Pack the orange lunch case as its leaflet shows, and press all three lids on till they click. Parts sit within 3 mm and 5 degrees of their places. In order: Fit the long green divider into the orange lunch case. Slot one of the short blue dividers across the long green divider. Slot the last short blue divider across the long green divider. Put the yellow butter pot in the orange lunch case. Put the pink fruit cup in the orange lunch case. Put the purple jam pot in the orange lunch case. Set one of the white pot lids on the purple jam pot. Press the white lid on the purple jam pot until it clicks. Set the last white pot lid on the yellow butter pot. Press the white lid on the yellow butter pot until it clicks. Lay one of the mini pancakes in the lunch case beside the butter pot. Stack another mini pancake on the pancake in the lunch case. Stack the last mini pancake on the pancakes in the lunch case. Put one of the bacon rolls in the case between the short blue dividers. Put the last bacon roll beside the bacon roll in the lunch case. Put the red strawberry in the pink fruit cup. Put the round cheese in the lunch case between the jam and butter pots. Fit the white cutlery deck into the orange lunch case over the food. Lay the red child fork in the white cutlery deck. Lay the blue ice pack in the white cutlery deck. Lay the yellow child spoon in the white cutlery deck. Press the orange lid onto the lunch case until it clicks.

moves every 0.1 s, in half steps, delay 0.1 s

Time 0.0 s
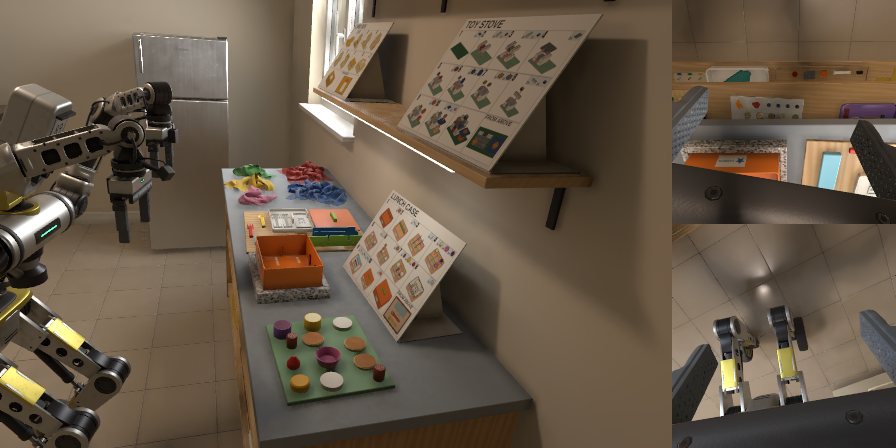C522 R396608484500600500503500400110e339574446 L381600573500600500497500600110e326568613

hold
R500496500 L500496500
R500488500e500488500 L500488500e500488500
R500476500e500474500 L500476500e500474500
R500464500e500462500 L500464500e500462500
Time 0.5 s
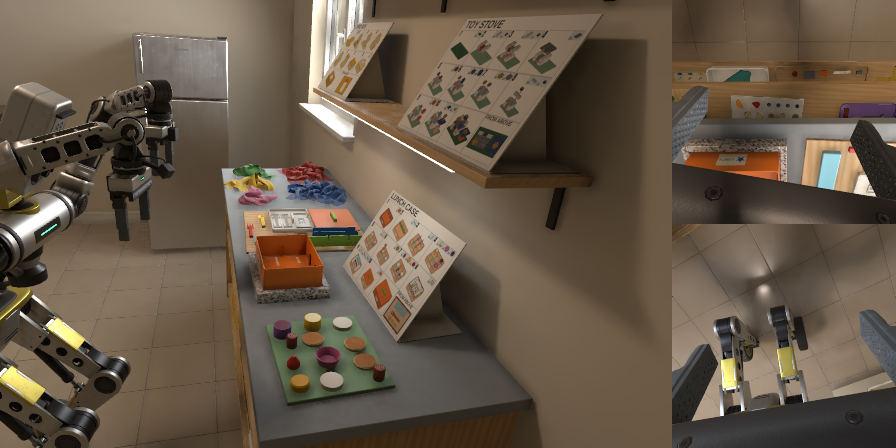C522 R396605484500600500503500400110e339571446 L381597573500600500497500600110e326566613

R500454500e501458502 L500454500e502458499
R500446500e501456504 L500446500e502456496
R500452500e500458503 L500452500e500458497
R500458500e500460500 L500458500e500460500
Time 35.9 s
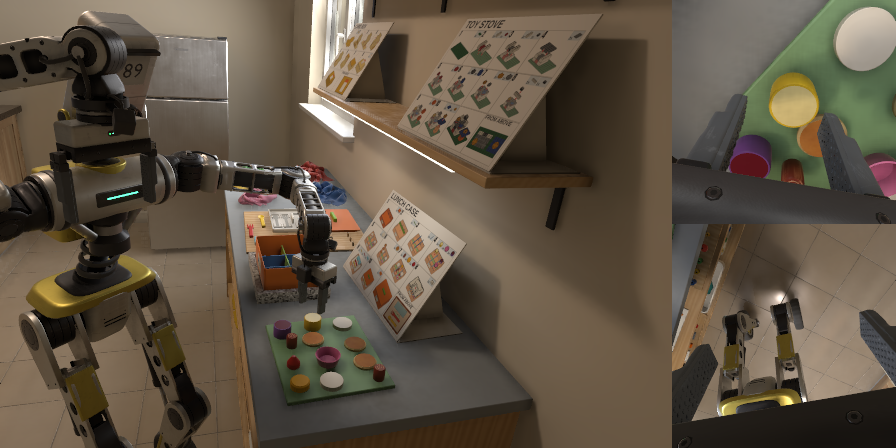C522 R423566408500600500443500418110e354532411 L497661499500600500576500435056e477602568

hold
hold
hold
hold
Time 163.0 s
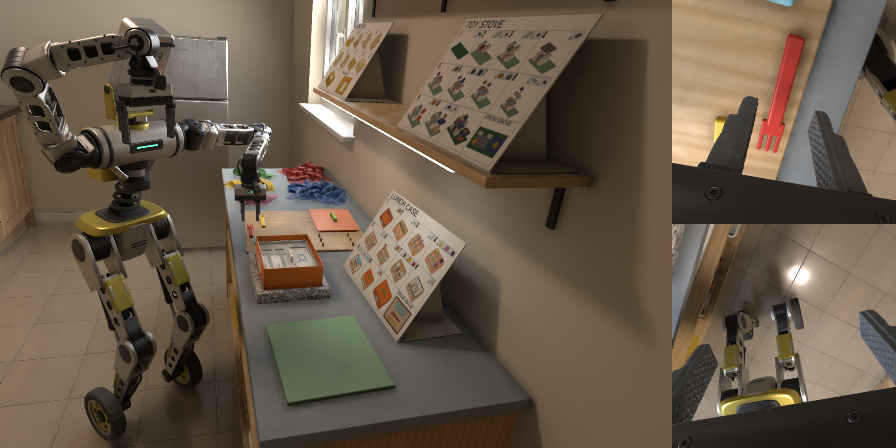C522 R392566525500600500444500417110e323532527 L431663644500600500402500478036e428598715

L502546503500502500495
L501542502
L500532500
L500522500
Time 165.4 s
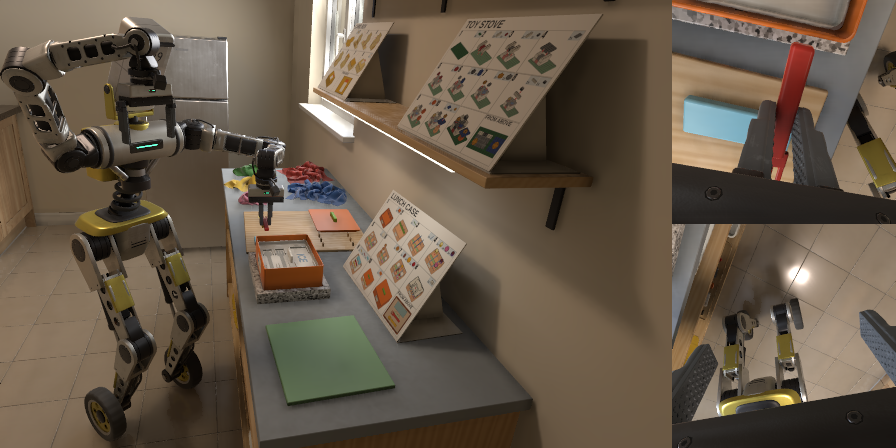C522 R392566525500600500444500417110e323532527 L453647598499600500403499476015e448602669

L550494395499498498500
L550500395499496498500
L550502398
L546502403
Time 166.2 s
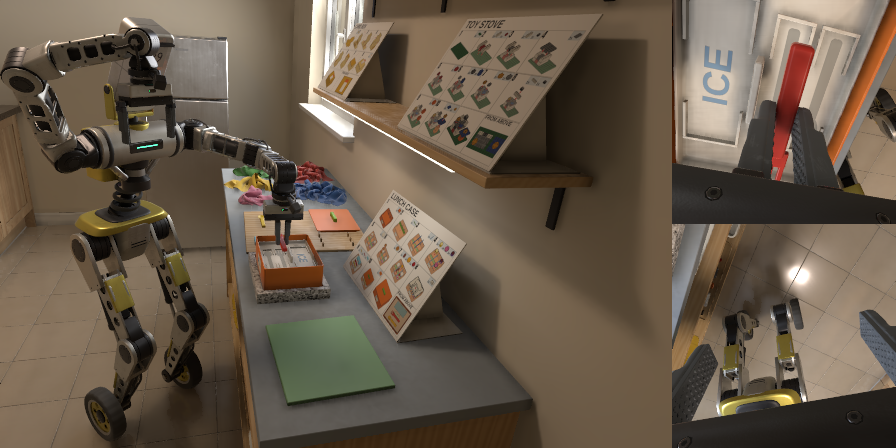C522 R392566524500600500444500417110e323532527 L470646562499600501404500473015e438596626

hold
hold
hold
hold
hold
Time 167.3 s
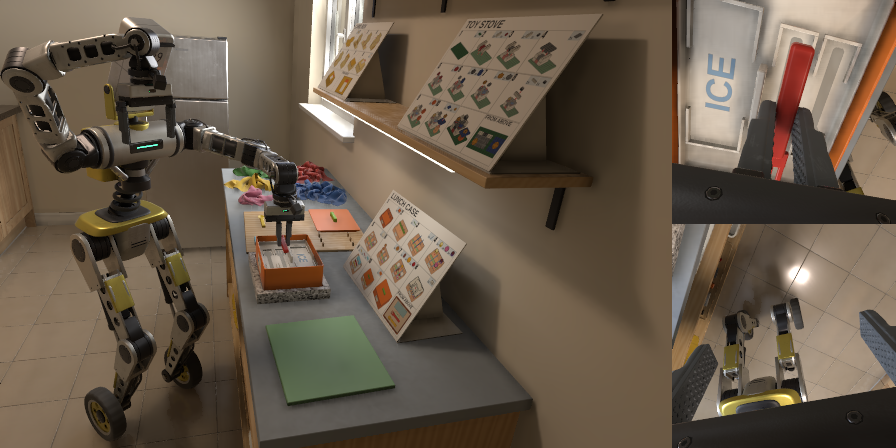C522 R392566525500600500444500417110e323532527 L471647562500600501404500473015e438596625

L500542500510500503500
L500534500506500501500
L500526500503500500500
L502518499
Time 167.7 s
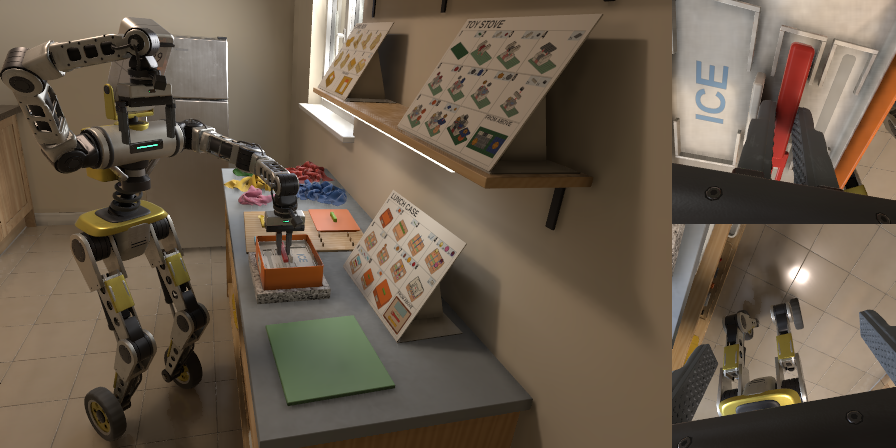C522 R392566525500600500444500417110e323532527 L470655562498600506404500473015e434599620

L500512497497500500500
L500510497493500498500
L500510500490500497500
L500508503490500497500
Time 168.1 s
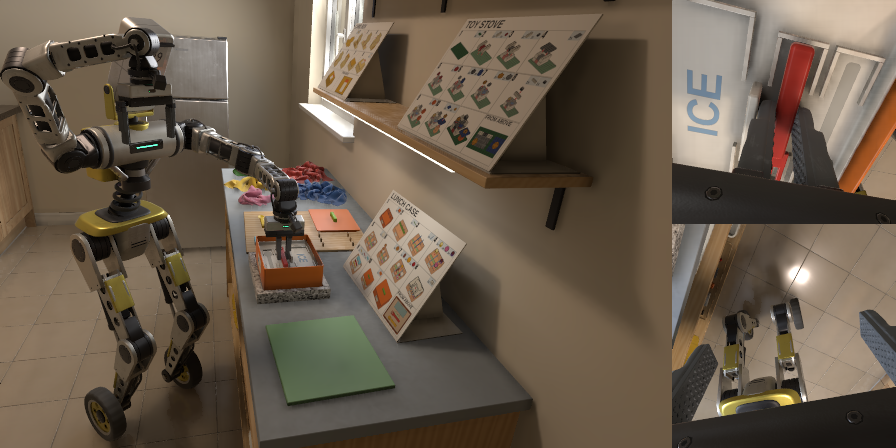C522 R392566525500600500444500417110e323532527 L471658562499600504404500473015e436601623

hold
L500500500
hold
hold
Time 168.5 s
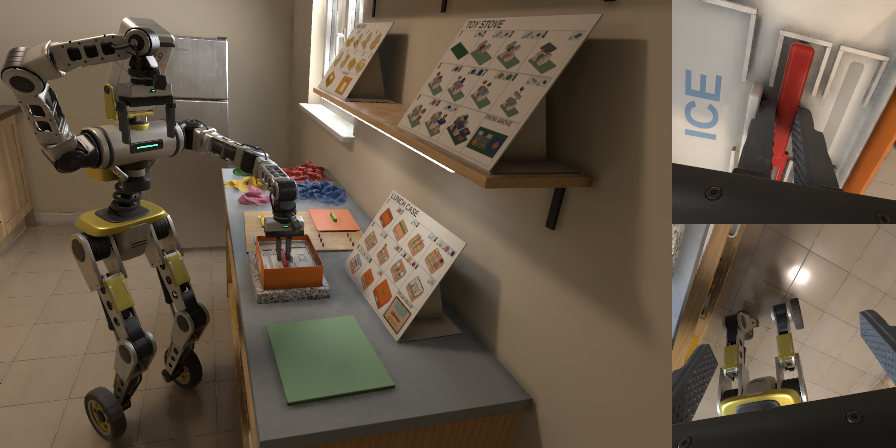C522 R392566525500600500444500417110e323532527 L471659562500600500404500473015e438602626

L500500500500500500503
hold
L500496500
L500472500
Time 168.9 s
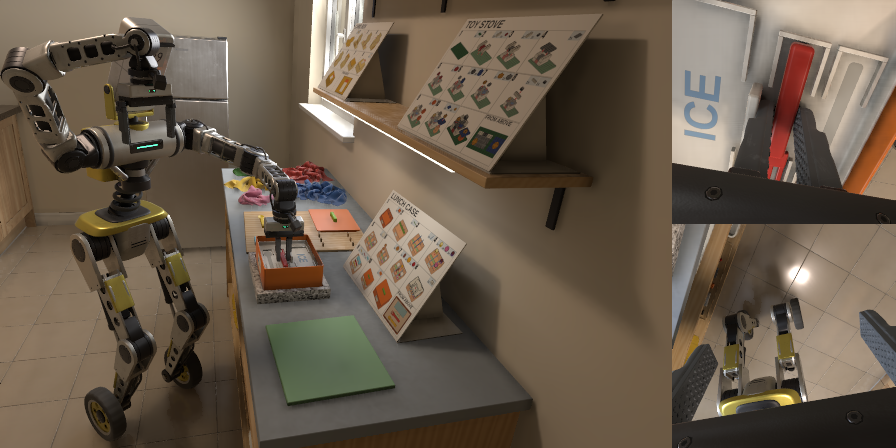C522 R392566525500600500444500417110e323532527 L471659562500600500404500473018e438602626

L500444503500498500500
L492432519500486500500
L483436541500472500500
L474460568500454500500
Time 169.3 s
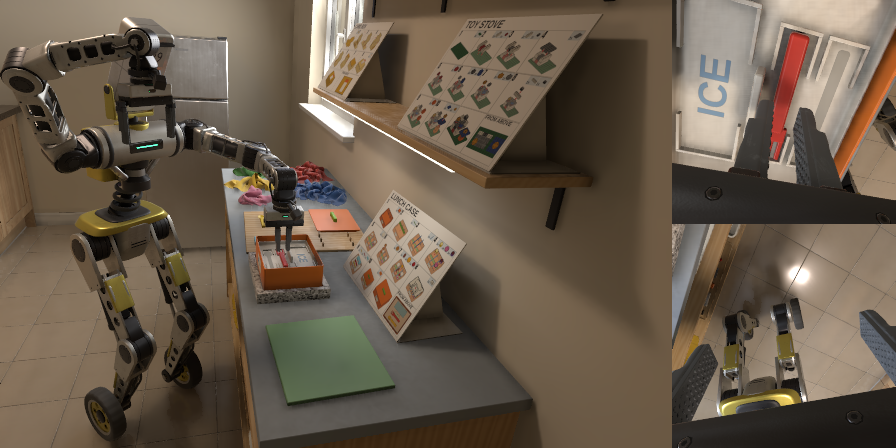C522 R392566524500600500444500417110e323532527 L469647565500600500406500466018e442597633

L465486585498440501540
L462500595500434503540
L462504595501432502534
L461510596501430502500
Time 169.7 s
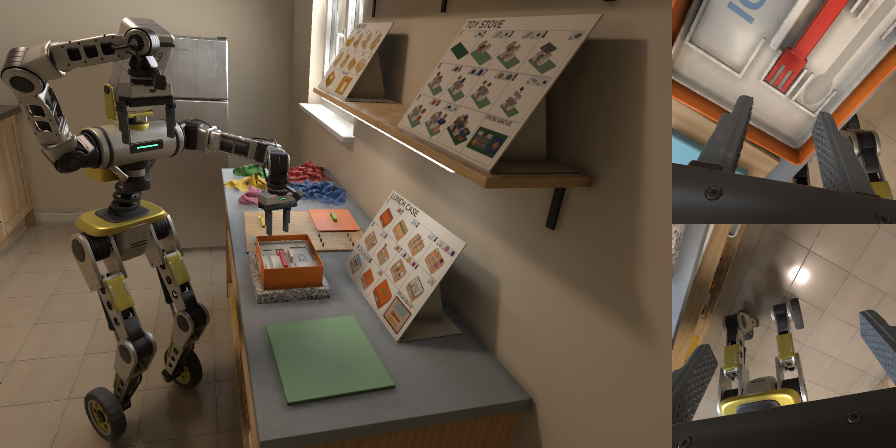C522 R392566525500600500444500417110e323532527 L462643583501600499429500429066e448601655

L460520595501430502500
L461534596501432502500
L462548595501432502500
L461556593500432503500
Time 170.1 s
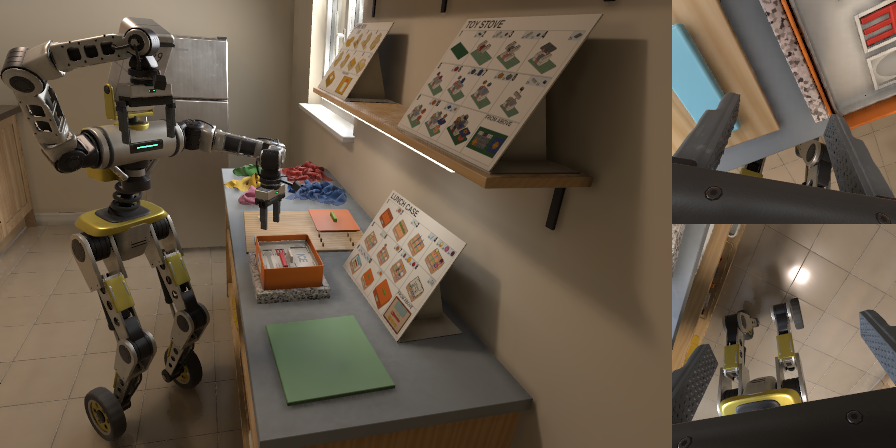C522 R392566525500600500444500417110e323532527 L454649603501600500473500404066e446605677

L463558589500436503500
L471550573501448502500
L478536553501462502500
L488520527501480502500
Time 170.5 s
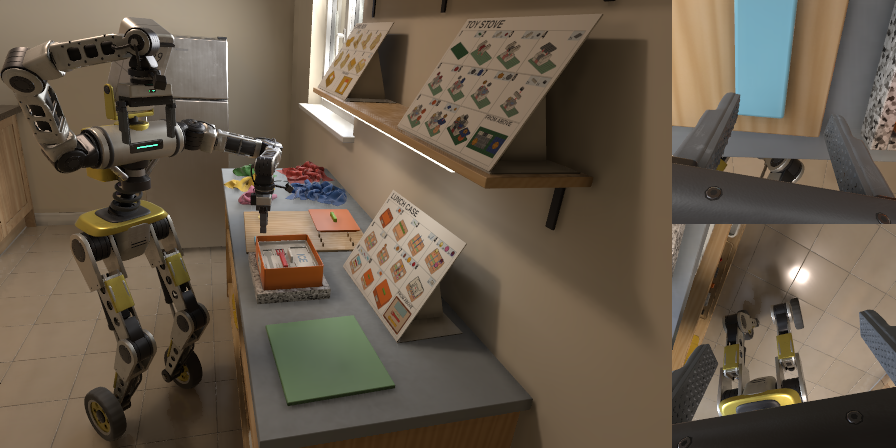C522 R392566525500600500444500417110e323532527 L446660620500600500516500401066e440608694

L496506508
hold
hold
hold
hold
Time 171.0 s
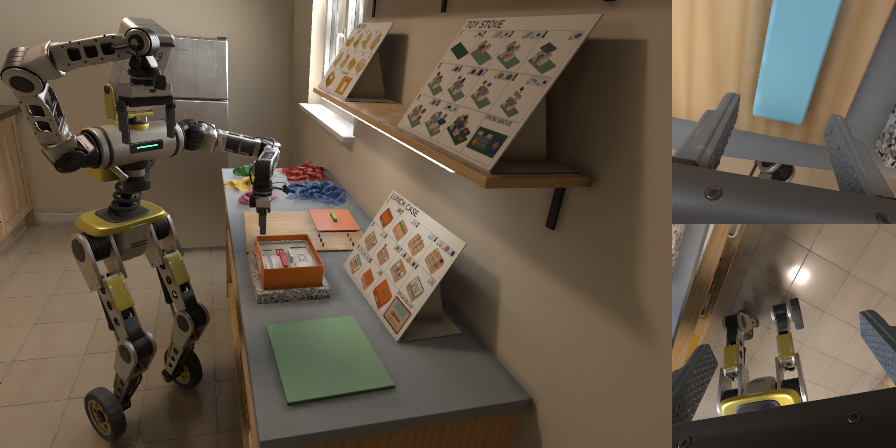C522 R392566525500600500444500417110e323532527 L445661623500600500521500402066e440608694

L501526502
L501550502
L500550500
L500534500
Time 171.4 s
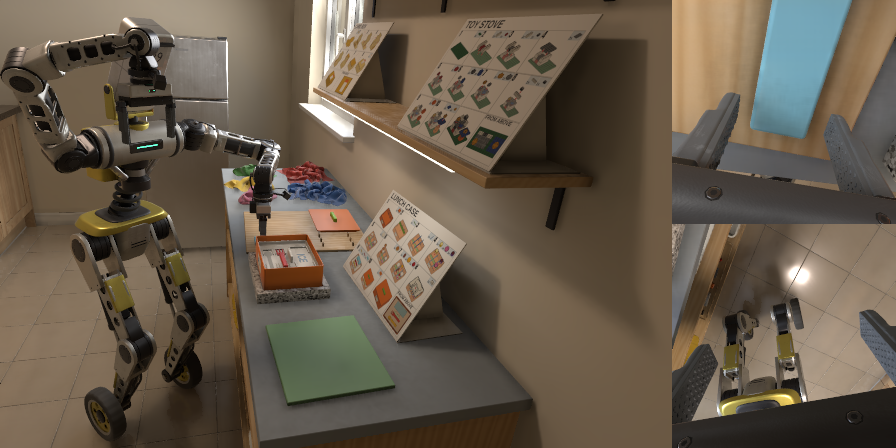C522 R392566525500600500444500417110e323532527 L446669623500600500521500402066e439610694

L500518500
L500506500499500498493
hold
L500500500500500500493
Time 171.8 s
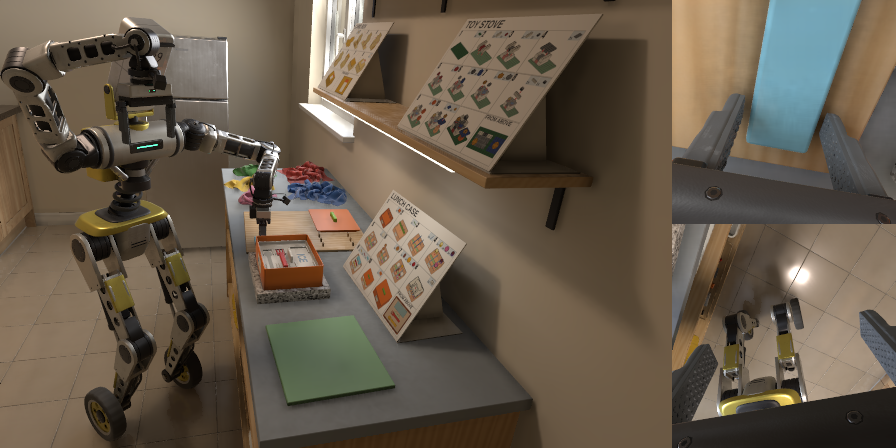C522 R392566525500600500444500417110e323532527 L446671623500600500521500402059e439611695

hold
L500498500500500500493
hold
L502494499
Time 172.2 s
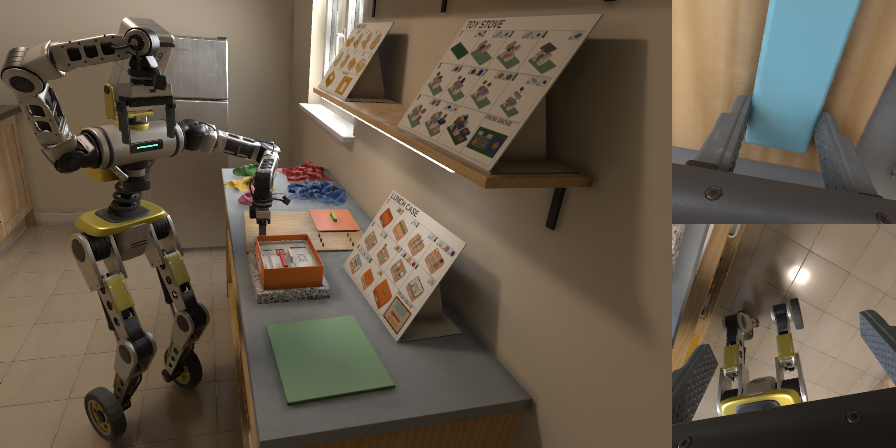C522 R392566525500600500444500417110e323532527 L446671623500600500521500402050e439611695

L502470496500502500500
L505444491500508500493
L518422478500522500504
L530414464500536500500
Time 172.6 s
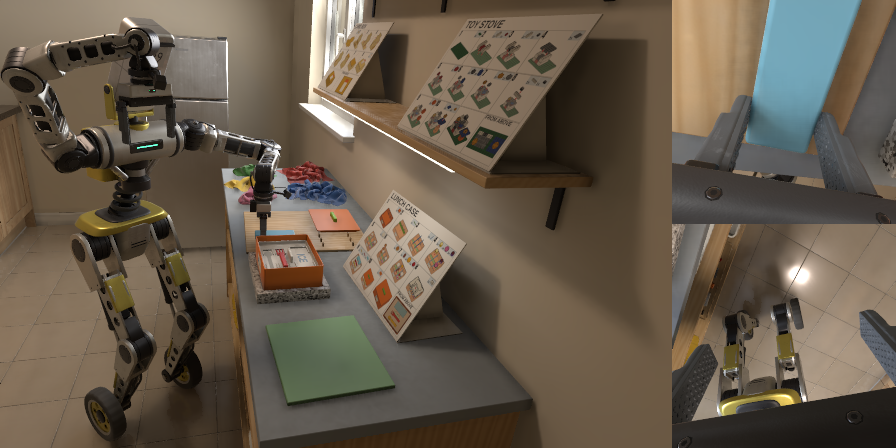C522 R392566525500600500444500417110e323532527 L447661620500600500513500401050e441608692

L541420448500550500500
L549432439502558499500
L552452437502562499500
L553470434499564498500
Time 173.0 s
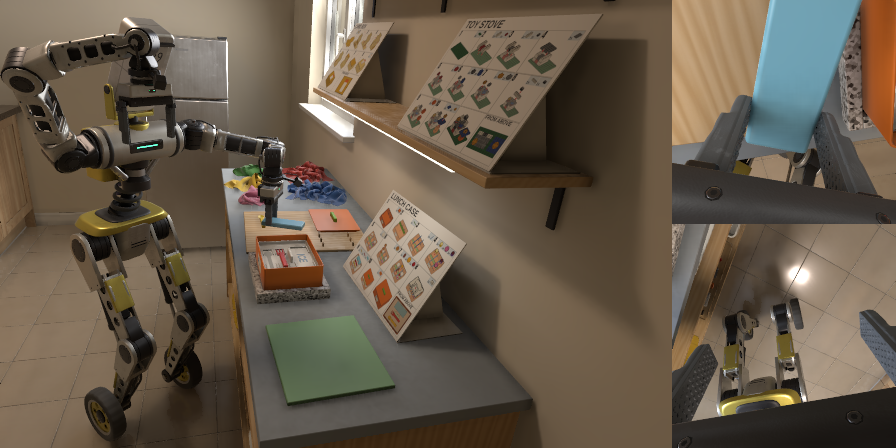C522 R392566525500600500444500417110e323532527 L458646608500600500472500404050e446604678

L553486434499566498500
L554496436499566498500
L554502436499566498500
L554502433499564498500
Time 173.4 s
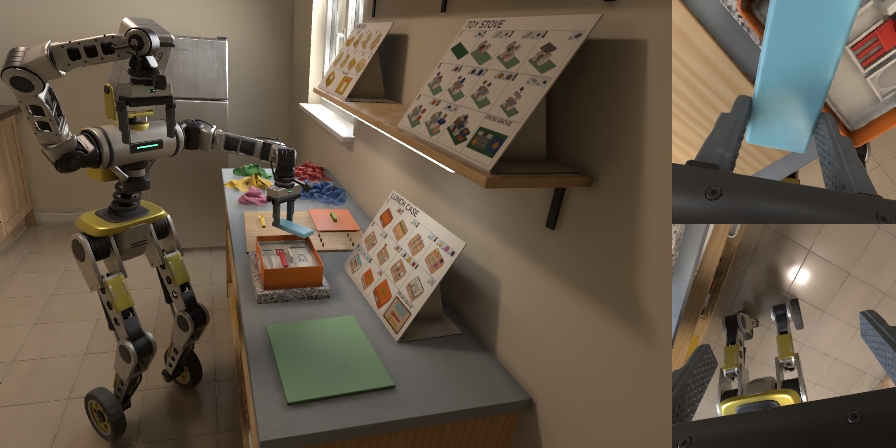C522 R392566525500600500444500417110e323532527 L469644594499600500430500428050e448601662

L553502434499564498500
L551500438499562498500
L543500451500550497500
L531500465499536496500
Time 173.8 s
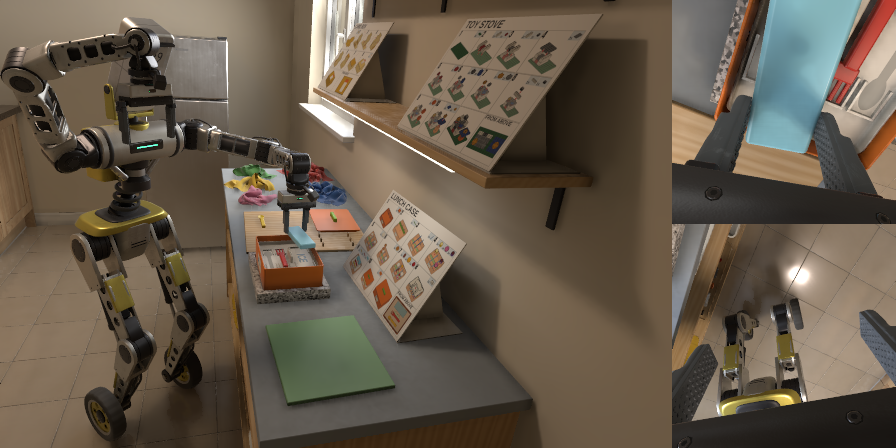C522 R392566524500600500444500417110e323532527 L479644581499600501406499465050e446597644

L518502481498520497500
hold
hold
hold
L500508500503500498500
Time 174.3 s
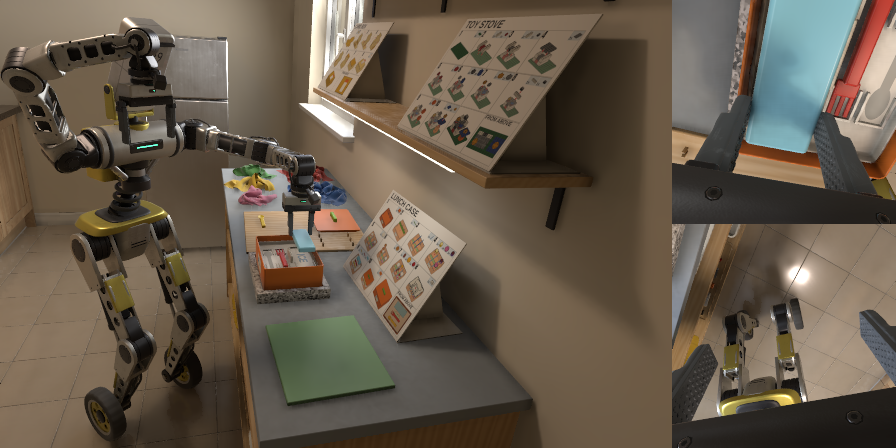C522 R392566525500600500444500417110e323532527 L482644579500600500404500473050e445597641

L502518499507500492500
L500524497509500488500
L499526498510500487500
L500526500507500489500
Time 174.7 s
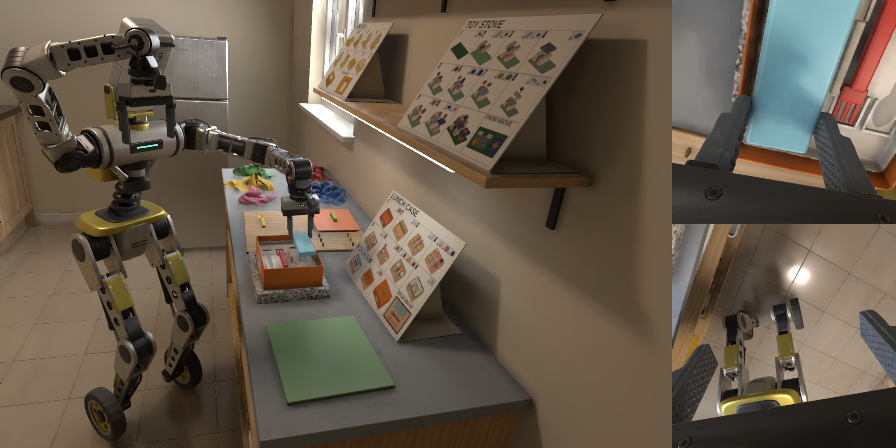C522 R392566525500600500444500417110e323532527 L482648579507600505404508473050e444598639

L500524500504500495500
L502518499
L500514497
L500510497497500500500
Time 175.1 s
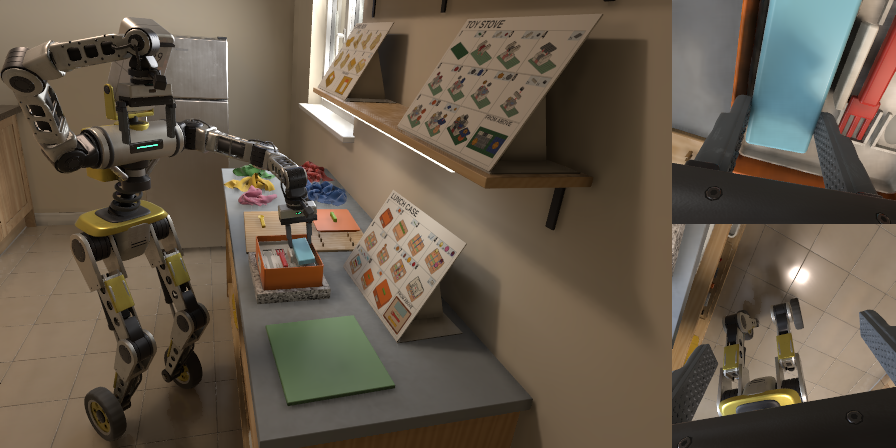C522 R392566525500600500444500417110e323532527 L482653578510599508404512474050e444600638

L500510500494500499500
L500508500493500501500
L498508501492500503500
L498506501494500505500
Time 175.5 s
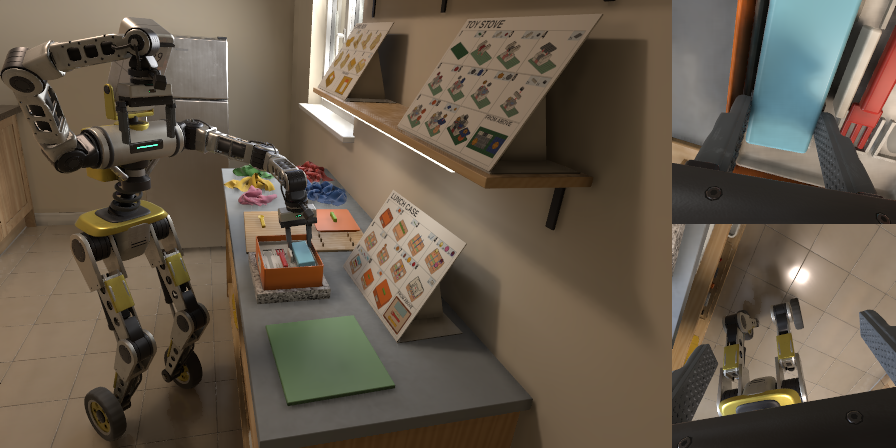C522 R392566525500600500444500417110e323532527 L482655578510599504404510473050e444602641

L500506500495500506500
hold
hold
hold
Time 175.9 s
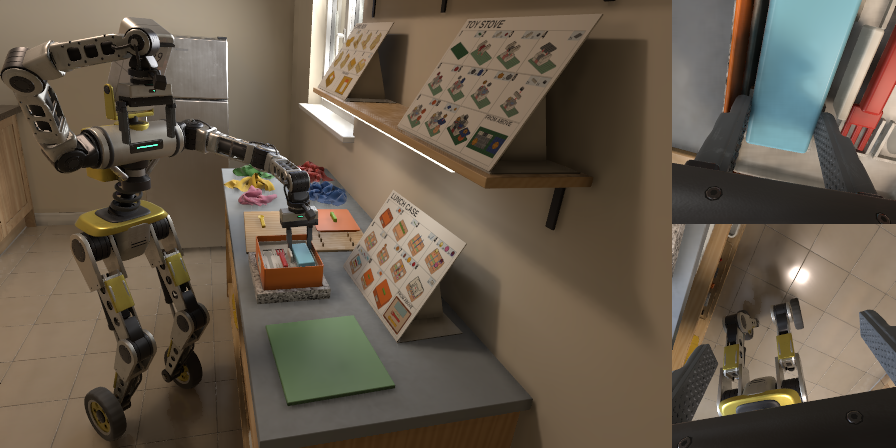C522 R392566525500600500444500417110e323532527 L482656578506600501404506473050e444602641

hold
hold
L500500500500500500509
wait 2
L500500500500500500510
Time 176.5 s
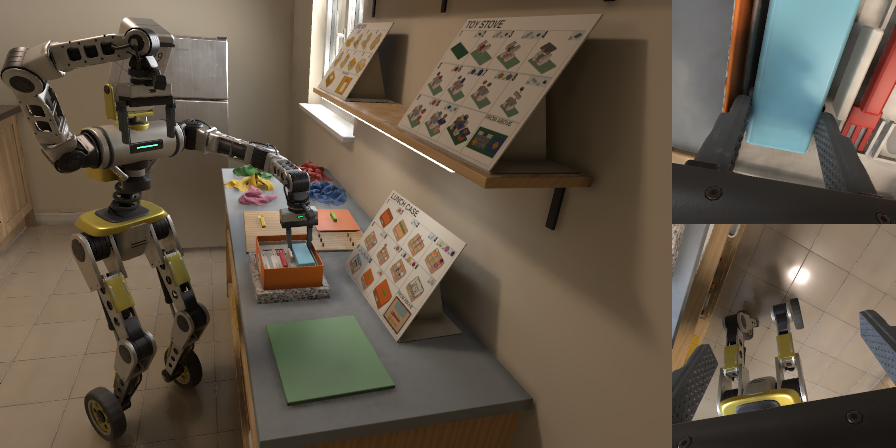C522 R392566525500600500444500417110e323532527 L482656578506600501404506473050e444602641

L500500500500500500503
hold
hold
L500494500
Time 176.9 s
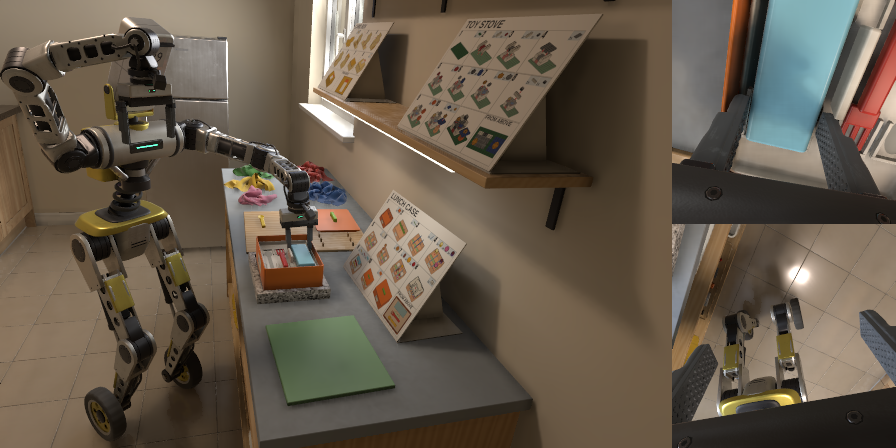C522 R392566525500600500444500417110e323532527 L482657578506600501404506473053e444602641

L497468500
L492442506
L478446540
L463470579500500503497
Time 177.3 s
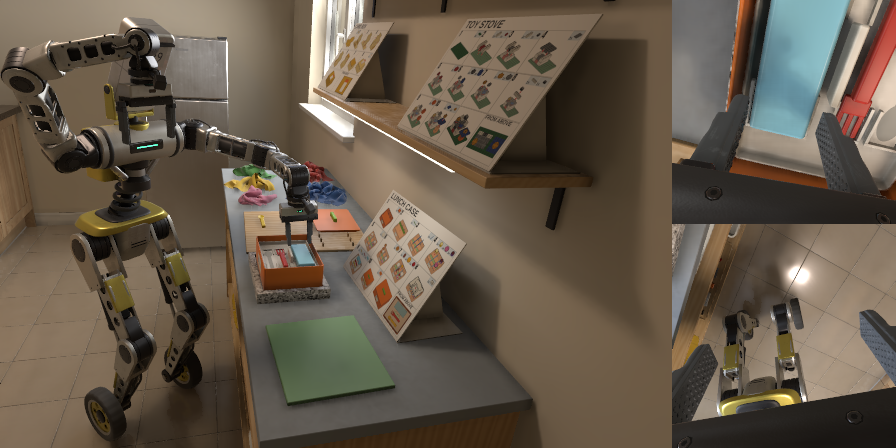C522 R392566524500600500444500417110e323532527 L480648579507600501404507473053e446599646

L454498604
L449516613501500504497
L445524616501500504500
L445526616501500504497
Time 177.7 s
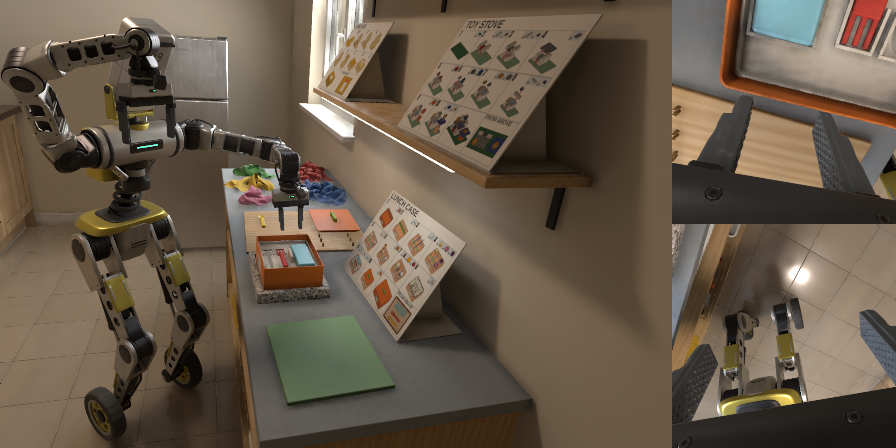C522 R392566525500600500444500417110e323532527 L470648602505600501404505473048e447602673

L444526617
L447524617501502504497
L447524617
L445524616498500504500
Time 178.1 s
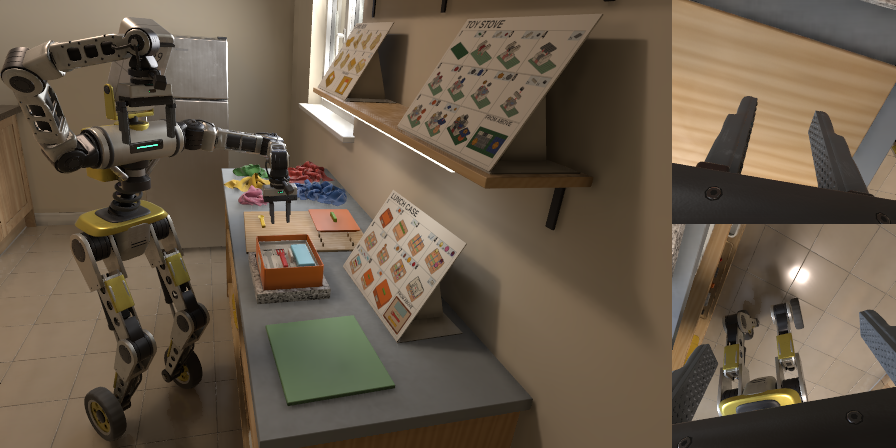C522 R392566525500600500444500417110e323532527 L459653627504600501404504474042e439601699

L445524616498500504500
L447524614
L447524614501500504500
L449522610
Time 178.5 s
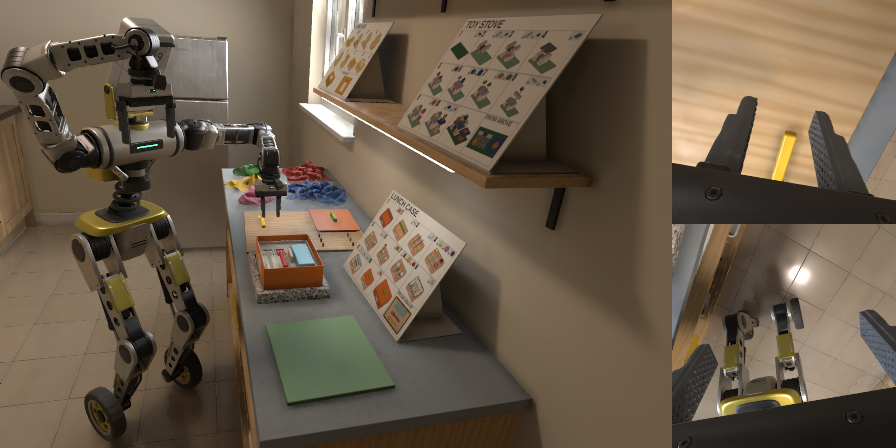C522 R392566525500600500444500417110e323532527 L447658651502600500403502474042e421592722

L457516591
L469512567501502502500
L484508538e465484517
hold
